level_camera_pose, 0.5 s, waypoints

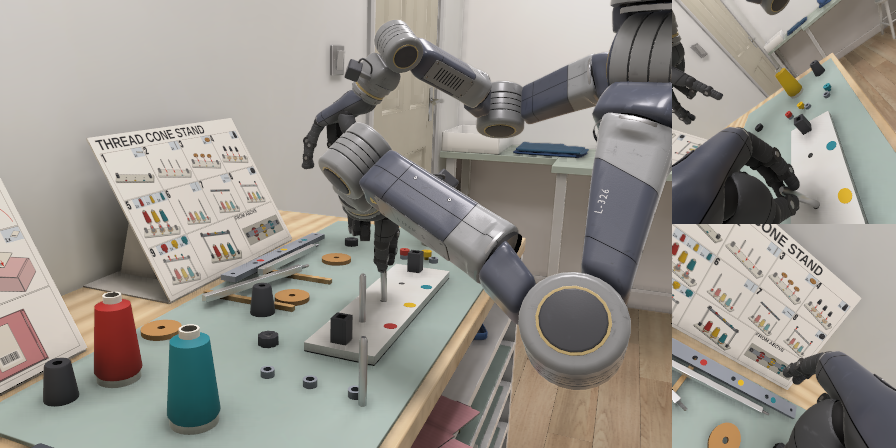R -1 183 1139, 0 100 0, -85 0 52, 96, tips 15 -12 123, 23 106 124, 6 106 125, -10 40 66, -21 39 60. L 70 282 883, 5 97 26, -19 26 -95, 1, tips 15 -38 124, 24 -54 125, 6 -54 125, -10 -41 60, -22 -40 54. Base. Camera 372, 0 25 97, 100 0 0
R500546535500600500415500552096t500500500i500500500m500500500r500500500l500500500 L518570471505597526481526405001t500500500i500500500m500500500r500500500l500500500 B500500500

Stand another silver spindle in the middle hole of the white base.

Rl500500501 L518571473502599511480511403000t499495499i499502500m500504498
